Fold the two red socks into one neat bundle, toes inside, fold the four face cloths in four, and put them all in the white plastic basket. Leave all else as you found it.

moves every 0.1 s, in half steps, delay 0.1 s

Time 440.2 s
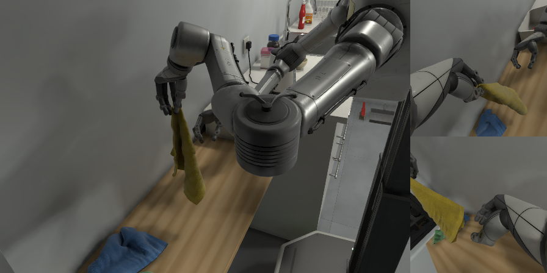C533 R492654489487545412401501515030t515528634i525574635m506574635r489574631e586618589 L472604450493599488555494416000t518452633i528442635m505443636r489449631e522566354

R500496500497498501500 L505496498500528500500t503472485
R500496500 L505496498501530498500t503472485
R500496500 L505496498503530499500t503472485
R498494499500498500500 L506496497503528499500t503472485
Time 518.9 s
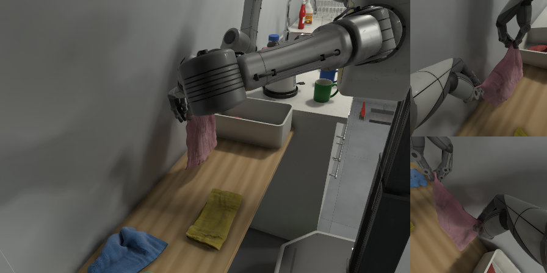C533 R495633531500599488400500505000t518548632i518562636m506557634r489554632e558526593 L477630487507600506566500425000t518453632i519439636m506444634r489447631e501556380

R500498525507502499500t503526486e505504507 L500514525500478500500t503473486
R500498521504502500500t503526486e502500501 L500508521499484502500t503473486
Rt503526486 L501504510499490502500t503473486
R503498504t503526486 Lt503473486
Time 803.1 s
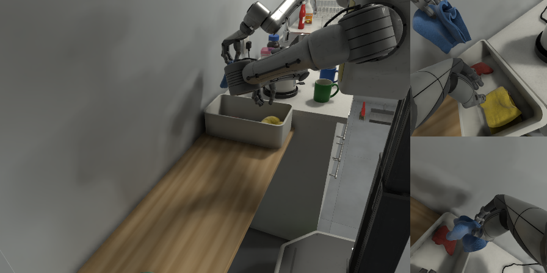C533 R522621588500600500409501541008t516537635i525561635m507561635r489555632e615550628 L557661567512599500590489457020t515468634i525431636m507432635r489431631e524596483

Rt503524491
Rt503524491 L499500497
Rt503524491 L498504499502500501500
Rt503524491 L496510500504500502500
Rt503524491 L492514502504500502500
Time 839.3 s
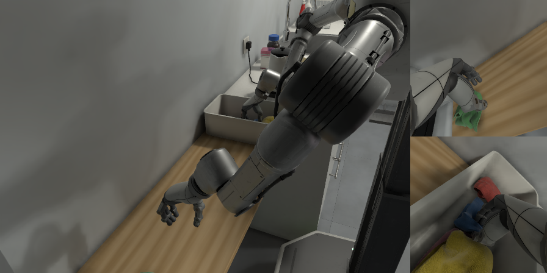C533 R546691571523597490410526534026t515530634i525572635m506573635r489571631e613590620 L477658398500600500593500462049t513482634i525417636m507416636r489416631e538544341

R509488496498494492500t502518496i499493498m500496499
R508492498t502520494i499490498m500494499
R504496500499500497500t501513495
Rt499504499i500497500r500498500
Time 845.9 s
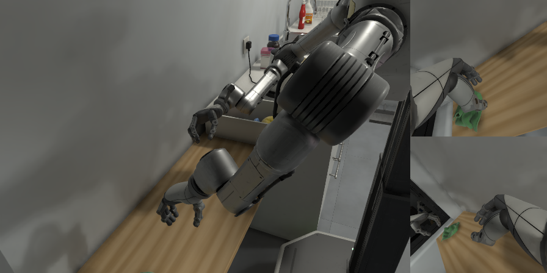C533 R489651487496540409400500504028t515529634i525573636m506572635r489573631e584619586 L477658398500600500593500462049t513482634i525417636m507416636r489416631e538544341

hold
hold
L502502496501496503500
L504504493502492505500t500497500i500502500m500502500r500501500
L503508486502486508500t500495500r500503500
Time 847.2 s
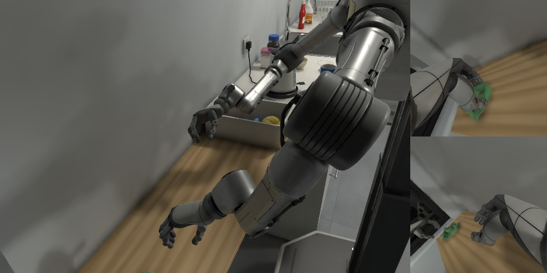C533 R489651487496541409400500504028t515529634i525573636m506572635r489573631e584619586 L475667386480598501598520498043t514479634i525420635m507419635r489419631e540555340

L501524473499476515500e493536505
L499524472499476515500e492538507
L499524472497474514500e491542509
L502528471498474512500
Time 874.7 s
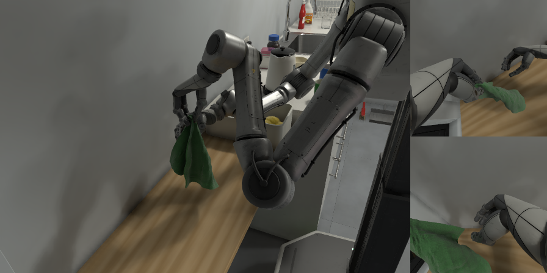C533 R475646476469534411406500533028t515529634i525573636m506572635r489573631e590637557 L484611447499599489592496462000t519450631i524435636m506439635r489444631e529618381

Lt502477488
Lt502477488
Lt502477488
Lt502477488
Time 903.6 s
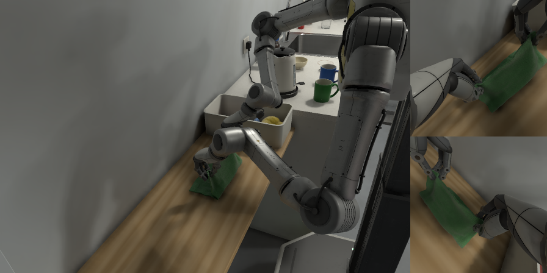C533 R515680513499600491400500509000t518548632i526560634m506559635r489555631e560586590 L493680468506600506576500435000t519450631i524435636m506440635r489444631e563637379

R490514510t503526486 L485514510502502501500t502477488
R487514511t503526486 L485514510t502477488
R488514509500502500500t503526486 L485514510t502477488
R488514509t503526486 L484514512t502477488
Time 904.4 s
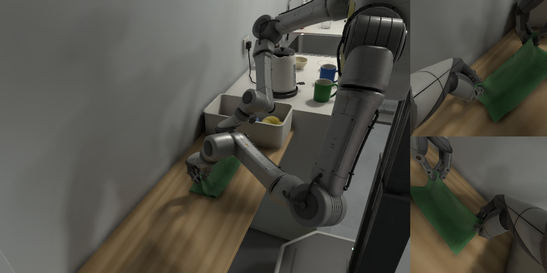C533 R509688518499600491401500510000t518548632i526560634m506559635r489555631e561589589 L486688473506600507575500434000t519450631i524435636m506440635r489444631e557638386

R491516509t503526486 L488516509t502477488
R489518508t503526486 L489518508499502502500t502477488
R490518506499502502500t503526486 L488518509t502477488
R492518507t503526486 L488518509t502477488
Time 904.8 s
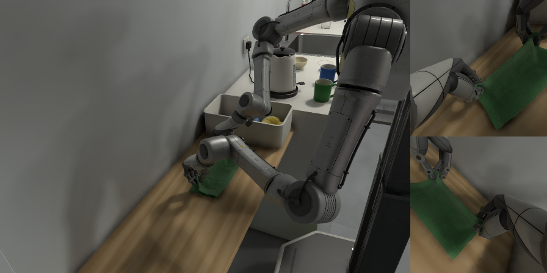C533 R506692519499600491401500511000t518548632i526560634m506559635r489555631e561591588 L482692475506600506574500433000t519450631i524435636m506440635r489444631e555638389

R493518508500502500500t503526486 L490516506t502477488
R494514506t503526486 L493514505500502500500t502477488
R495510504t503526486 L495510504t502477488
R498506504t503526486 L496506503t502477488
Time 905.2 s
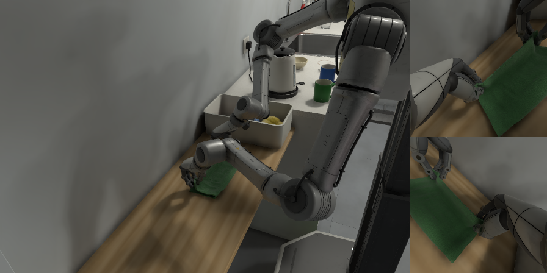C533 R504695521499600491401500512000t518548632i526560634m506559635r489555631e562594587 L480696477506600506574500432000t519450631i524435636m506440635r489444631e553638391

Rt503526486 Lt502477488
Rt503526486 Lt502477488
R503498499t503526486 Lt502477488
Rt503526486 Lt502477488
Rt502524488i496485494m500492496r500501500 Lt502480490i498520493m500509496r500499500
Rt500509495i497494497m500499498r500506500 Lt499494496i499511496m500502498r500494501
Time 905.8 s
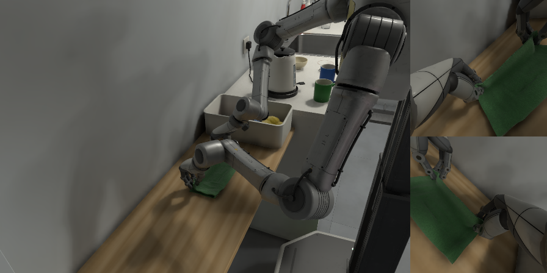C533 R504696521499600491401500512000t518548632i526560634m506559635r489555631e562594587 L479696477506600506574500432000t519450631i524435636m506440635r489444631e553638391

Rt498491501i499505500m500508500r500508499 Lt497511502i500499499m501493500r500488500
Rt497483502i500510501m500511501r500512500 Lt497519503i500494499m501489500r500491499
Rt497481503i500510501m500512501r500510500 Lt496520503i500492500m501489500r500491500
Rt498487502i500507501m500506501r500508501 Lt498513502i501494501m500494501r500494500
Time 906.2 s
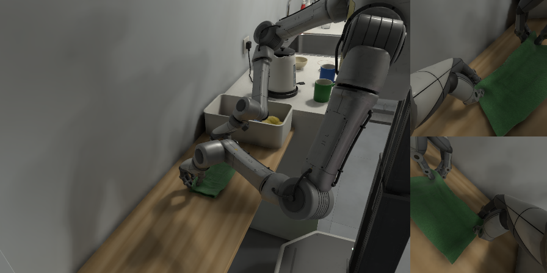C533 R504696521499600491401500512014t516537633i525567635m506568635r489566631e562594587 L479696477506600506574500432014t516463633i524433635m507432635r489434631e553638391

Rt499496500i500502500 Lt499504500m500499500
Ri500499500m500499500 Lt500499500r500498500
Rt500501500 Li500501500
Rt500501500
hold
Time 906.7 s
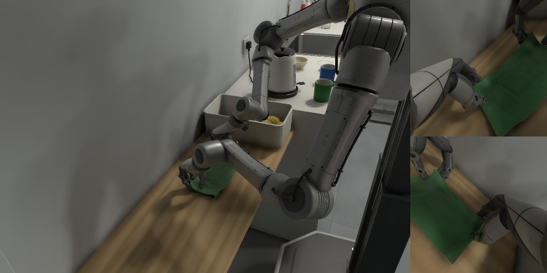C533 R504696521499600491401500512024t515530634i525570635m506571635r489571632e562594586 L479696477506600506574500432024t515469634i525429636m507429635r489429631e553638391

L503498499
R500498500 L501498498
R496498503 L496498498
R493496505 L489496499
R488496505e491492495 L484496500
R484496507e489490494 L481494501
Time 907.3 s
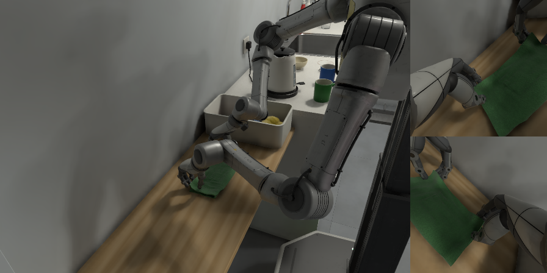C533 R503696521499600491401500512024t515530634i525570635m506571635r489571632e562594586 L478696476506600506574500432024t515469634i525429636m507429635r489429631e552638391

R479494509 L477494501
R475490512 L474490502
R475484512 L475486504
R478476511 L476476507
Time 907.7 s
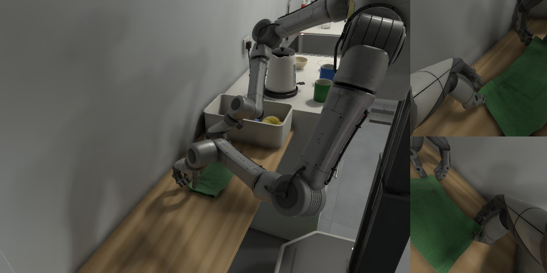C533 R498695523499600491401500512024t515530634i525570635m506571635r489571632e560591586 L472695477506600506574500432024t515469634i525429636m507429635r489429631e547636393

R479466509 L477464508
R484456507e485460506 L484454507
R487444507e485452510 L489444508
R493450505e490460510 L493450505
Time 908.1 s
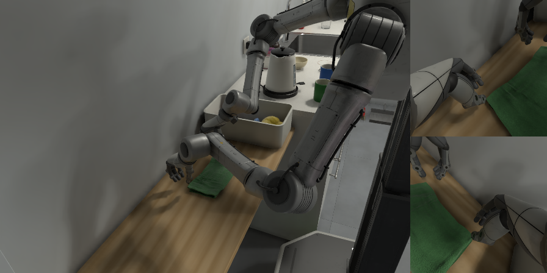C533 R493687525499600491401500512024t515530634i525570635m506571635r489571632e557583588 L468687478506600506574500432024t515469634i525429636m507429635r489429631e542634393

R499472502e494480503 L497472501
Re496494498
hold
R502500501
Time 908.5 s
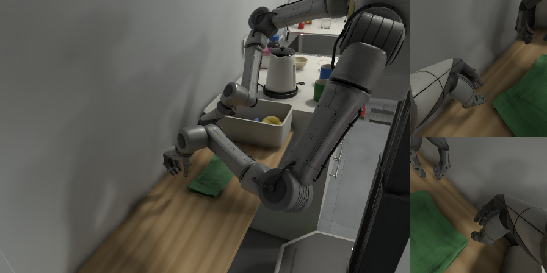C533 R493682525499600491401500512024t515530634i525570635m506571635r489571632e557581588 L467682478506600506574500432024t515469634i525429636m507429635r489429631e541633392

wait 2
R504496497500498500500 L502496496
R505494496500494500500t500499500i500502500m500501500r500501500 L502492492
R504490493502490501500t500498500m500502500r500502500 L501490485500498500500
R503488490502486501500i500502500 L503488479
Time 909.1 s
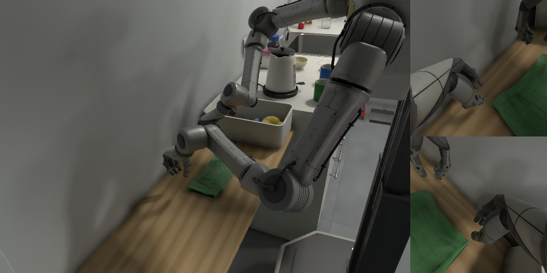C533 R493682525499600491400500510025t515530634i525571635m506571635r489572632e557580589 L467682477506600506574500432024t515469634i525429636m507429635r489429631e541632391

R504488489502484501500 L503486474500496500500
R505488487503482499500t500499500i500501500m500501500r500501500 L502484471
R506488485503482499500t499496500i500504500m500504500r500504500 L502484471499496502500
R506488485502482501500e489482494 L500484470
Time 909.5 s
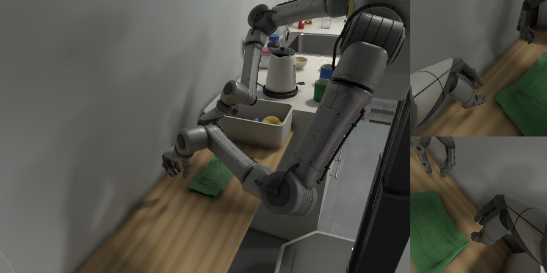C533 R493680522500600493400500498028t515528634i525573635m506573635r489574632e555577588 L467679472506600506575500434024t515469634i525429636m507429635r489429631e543631387

R506490485502480501500 L502484471497498501500
R506492485500480500500t500499500 L503486470497498501500
R506492485501482498500t499497500i500503500m500503500r500503500 L505486471500496500500
R506492485502482501500t499496500i500504500m500504500r500504500 L505484471500496500500t500502500i500498500m500499500r500498500
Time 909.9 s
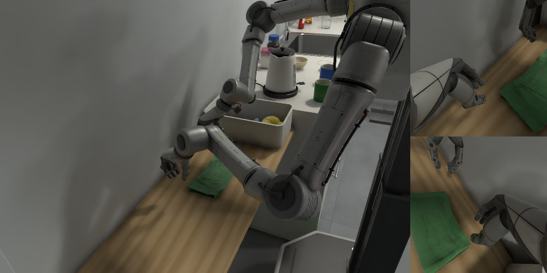C533 R494678519501600494401500484035t514525634i525576636m506577636r489577632e554574587 L466676466505600505577500436024t515469634i525429636m507429635r489429631e544630382

R505492482502480501500 L504482472m500498500
R507496483502480501500t500499500i501500500m500500499r500500499 L504484472499498502500
R507496483500480500500t500497500i500503500m500503500r500502500 L505484471499496502500t500501500
R507496483500482500500t499496500i500504500m500505500r500504500 L506484473
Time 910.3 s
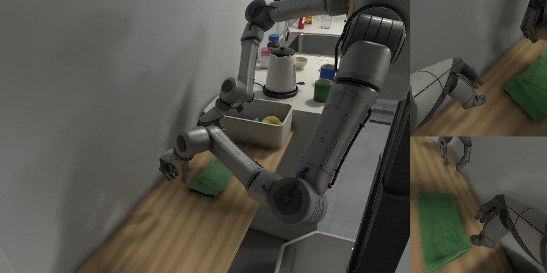C533 R495677515501600496405500470042t514521634i525580636m506580635r489580631e552572586 L467674459504600505578500437027t515471634i525428636m507427635r489427631e546628377

R506496485500482500500 L506484473497498501500
R506498485502480501500t500499500i500501500m501500500r500501500 L505484471497496501500
R507498483501480503500t500498500i500502500m500502500r500503500 L506484472
R508498482499480502500t500499500i500501500m500501500r500501500 L506484472
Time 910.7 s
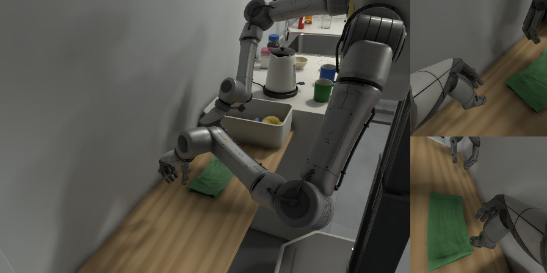C533 R495677512501600497410500457049t513518634i525584636m507584635r489584631e551572585 L467670453503600505580500440028t515471634i525428636m507427635r489427631e548626372

R508502482500480500500t499496500i500504500m500504500r500504500e492500486 L506484472497498501500
R506502481500478500500t500499500i500501500m500501500r500501500e489498483 L506484472497496501500
R506504476499476502500t499496500i500504500m500503500r500504500e491502484 L506484472
R508506477499476502500t500499500i500501500m500501500r500501500 L508484473499498502500t500501500i500499500m500499500r500499500
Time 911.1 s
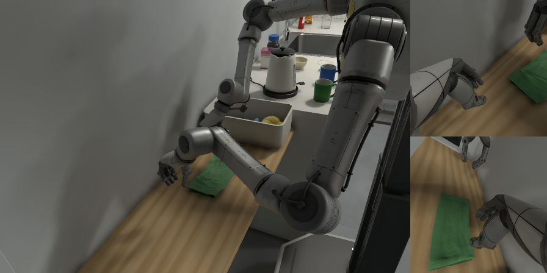C533 R496678507501600497418500443055t513516634i525586636m507587635r489587631e549571582 L468668447503600503581500441028t515471634i525428636m507427635r489427631e550623367

R508508477501476503500t499496500i500504500m500504500r500504500 L508484473499496502500t500502500i500498500m500498500r500498500
R508506477501476503500t500499500i500501500m500501500r500501500 L508484473497496501500i500498500r500498500
R508508477499478502500t499496500i500504500m500504500r500504500 L508484473497498501500
R507510479500478500500t499494500i500506500m500506500r500506500 L509484471497498501500t500501500
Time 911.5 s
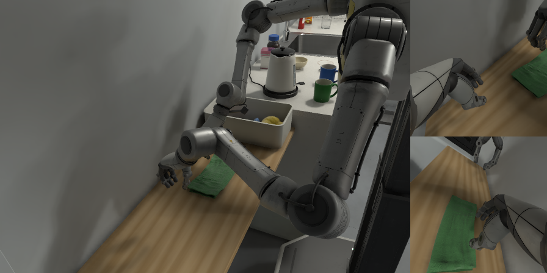C533 R497679502500600498429499430060t512513634i525589636m507589635r489590631e548573579 L469665441502600502582500443031t515473634i525426636m507425635r489425631e552621363

R507512479500478500500t499492500i500508500m500508500r500508500 L509484471497498501500
R507512479501480503500t500499500i500501500m500501500r500501500 L510486474497498501500
R508512482499482502500t500498500i500501500m500501500r500501500 L510486474499496502500
R507512483499484502500t499496500i500504500m500504500r500504500 L510484474499496502500
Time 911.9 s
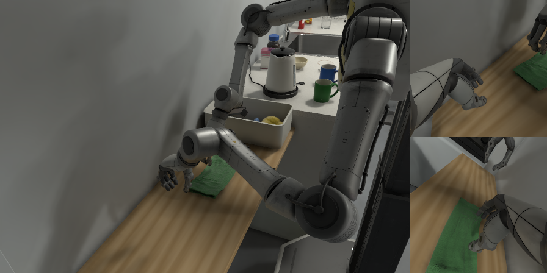C533 R498682497500600498440498420072t511507634i525595636m507595635r489596632e547576575 L470662435501600501583500444032t515473634i525425636m507425635r489425631e555618358

R506514485499486502500t499493500i500507500m500507500r500507500 L513484473
R505516487500488500500 L510484474497498501500t500501500i500499500m500499500r500499500
R504516489500490500500 L510484474t499504500i500496500m500496500r500496500
R505516491502492501500 L512484474500498500500
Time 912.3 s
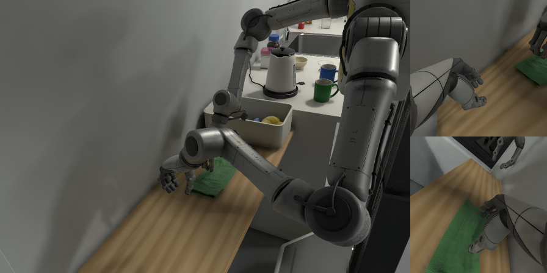C533 R499686494500600498449498414084t510501634i525601636m507601635r488602632e547580572 L472659429500600500584500446033t515474634i525425636m507425635r489424631e558615354

R504518493502494501500 L513484473500496500500
R506522494500496500500 L514484474500496500500t500501500
R505528496499496502500 L513484475
R505532496499496502500 L513486475500498500500
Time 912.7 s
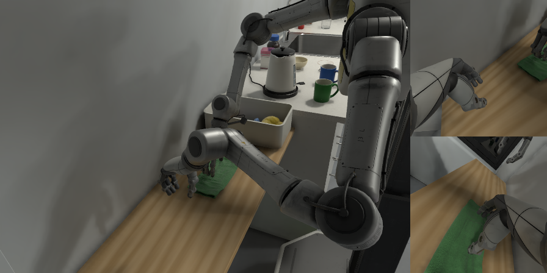C533 R499691493500600499452499412085t510500634i525601636m507601635r488602632e547585570 L474656423500600500585500448039t514477634i525422636m507421635r489421631e561612350

R502530496 L513486477
R502528496500498500500 L512486482500498500500
R503522499 L510488485500498500500
R504518502 L508492489
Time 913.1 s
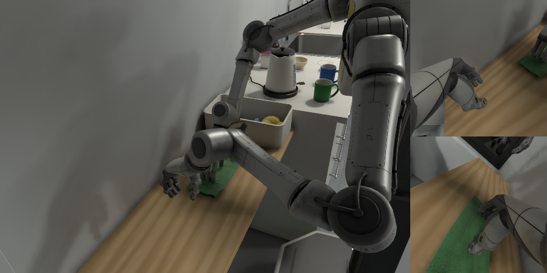C533 R499697492500600498455498411085t510500634i525601636m507601635r488602632e549591567 L476654418500600501586500449040t514477634i525422636m507421635r489421631e564609346

Rt500499500
Rt500503500i500498500m500498500r500496500 L504496500
R502502501t500508501i500495501m500497500r500495500 L502498501
Rt500510501i500494501m500496500r500495500
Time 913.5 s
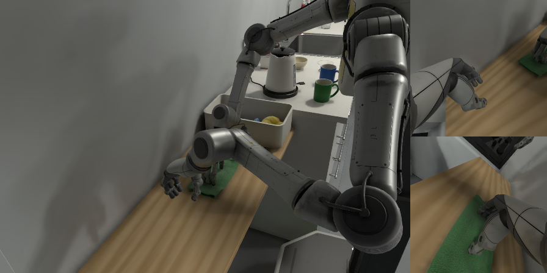C533 R499699492499600499455498411084t510501634i525601636m507601635r488600632e549592567 L477653417500600501586500449040t514477634i525422636m507421635r489421631e565608346

Rt500508500r500497500
Rt500504500i500498500
Rt499501499r500498500
Rt499500500r500497500
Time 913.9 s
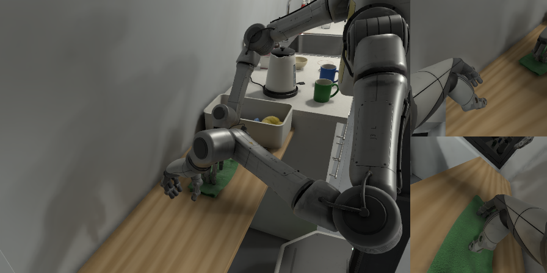C533 R499699492499600499455498411076t511505634i525597636m507598635r489594632e549591567 L476653417500600500586500449040t514477634i525422636m507421635r489421631e565608346

Rt499499499i500500499
R504504502m500498500r500498500
Rr500498500
Rt500501500i500498500m500497500r500497500
Rt500501500r500498500
Rt500499500i500499500m500499500r500502500
R504504502t500501500r500505500
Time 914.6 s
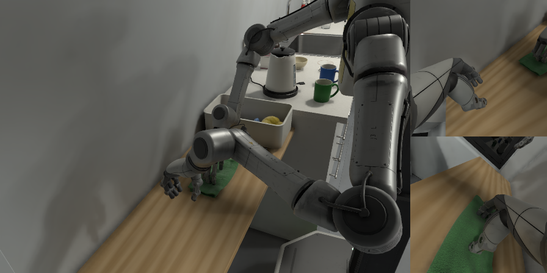C533 R499699492499600498455498411076t511505634i525597635m507597635r489592632e549592567 L477653417500600500586500449040t514477634i525422636m507421635r489421631e565608346

Rr500506500
Rt500502500i500499500r500501500
R505504503t500508500i500495500m500498500r500495500
R505504503497500501500t501518500i499490500m500495500
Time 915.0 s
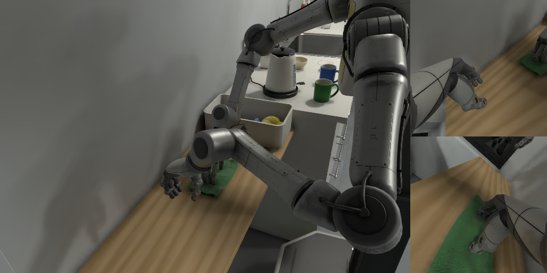C533 R499699492499600499455498411075t511506633i525596635m507597635r489595632e549592567 L477653417500600500586500449040t514477634i525422636m507421635r489421631e565608346

Rt502530498i499483500m500491500
Rt503536494i499479499m500488499r500496500
Rt502529494i499483498m499488499r500494500
Rt500513497i500488498m500488499r500491500
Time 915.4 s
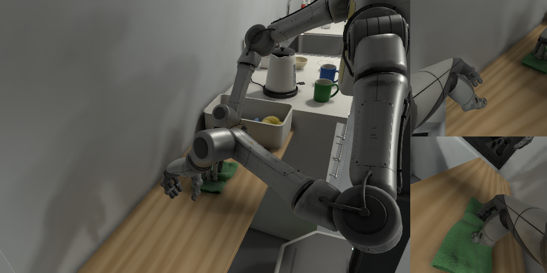C533 R499699492499600497455497411026t517539630i524577635m507585634r489588632e550593568 L477653417500600500586500449040t514477634i525422636m507421635r489421631e565608346

Rt498499501i500494499r500490500
Rt498496502i500496500
Rt497490503i500501501m500500501r500499500
R503502504500500500500t497486503i501504501
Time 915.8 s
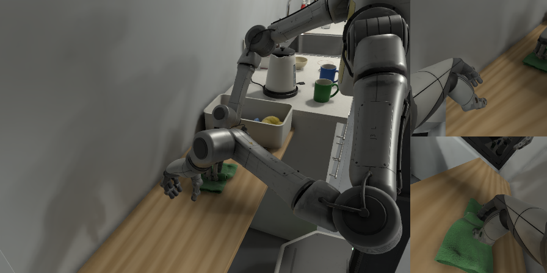C533 R499699491499600497455497411024t517537631i524575635m507579634r489579632e551593568 L477653417500600500586500449040t514477634i525422636m507421635r489421631e565608346

Rt497483503i501507501m500503501r500503500
R504504502t498488502i501504501m500500501r500499500
Rt498489502i500503501
Rt499497501i500498500m500498501r500496500
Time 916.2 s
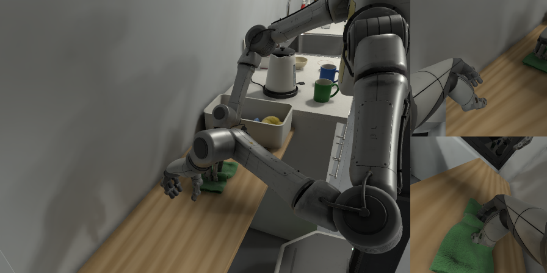C533 R499699491499600497455497411037t515526634i525579636m507580635r489580632e550593568 L477653417500600500586500449040t514477634i525422636m507421635r489421631e565608346

R504504505499500502500t500501500m499500500r500495500
Rt501511498i500493499m500497499r500495500
Rt502522494i499487497m500494498r500496500
R504504502498500499500t503532489i498482495m500490497
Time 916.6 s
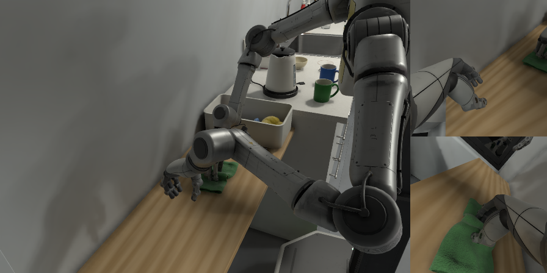C533 R499699492498600497455496411025t516534632i525573635m506577634r489575632e551593568 L477653417500600500586500449040t514477634i525422636m507421635r489421631e565608346

R503502499t502527490i498484495m500491498r500497500
Rt501520492i499486496m500492498r500496500
R504502502t501518492m500493499r500496500
Rt501519492i499485496m500493499r500496499
R504504502t501520491m500492498r500496499
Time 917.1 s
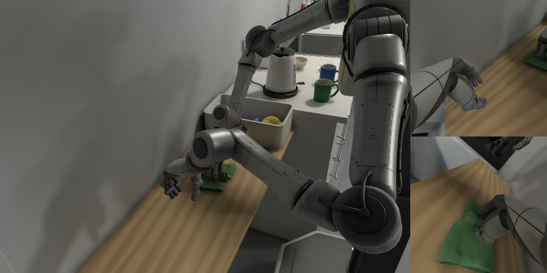C533 R499699492498600496455496411011t518543630i525568634m507571634r489571632e551594568 L477653417500600500586500449040t514477634i525422636m507421635r489421631e565608346

R504504502499500502500t501521491i498484495r500495499
Rt502522491i498484495m499492498
Rt502522491r500496500
Rt502522490i498483494r500496500
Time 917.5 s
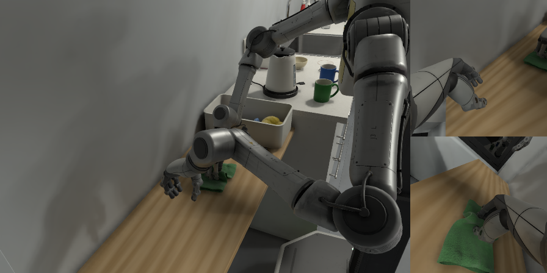C533 R499699491498600495455495411009t518543631i524568635m506570634r489569632e552595569 L477653417500600500586500449040t514477634i525422636m507421635r489421631e565608346

R504506502t502523490i498482494m500491497
Rt502523490r500496499
Rt502523490
R503504504t502524489r500496499
Rt502524489i499482493m500491497
Rt502524489
Rt502524489
Rt502524489r500496499
Rt502524489
R504504502500500500500t502524489
Rt502524489
R504502502t502521491i498484494m500492497
R505498503t501518493i498485495m500493498
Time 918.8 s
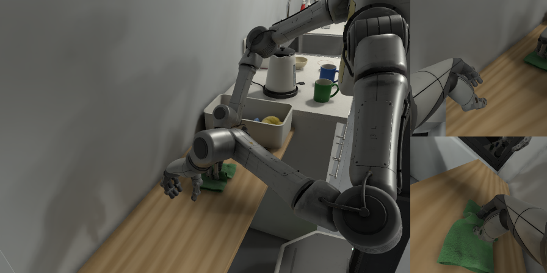C533 R499699491498600495454495411009t518543631i525568635m507568635r488567632e552595569 L477653417500600500586500449040t514477634i525422636m507421635r489421631e565608346

R505490503t501516494i498486496m500494498
R504480502t501515494i498487496
R504472502t501515494r500496499
R503466504t501515494
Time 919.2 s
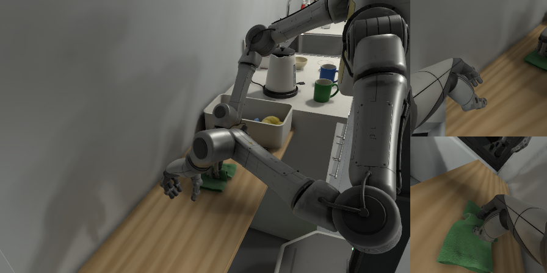C533 R499696492498600495454495411009t517542632i525567635m507568635r488566632e551591570 L476653417500600500586500449040t514477634i525422636m507421635r489421631e565608346

R504464502500500500500t501515495
R504464502t501514495
R503464504t501514495i498488496
R503464504t501514495
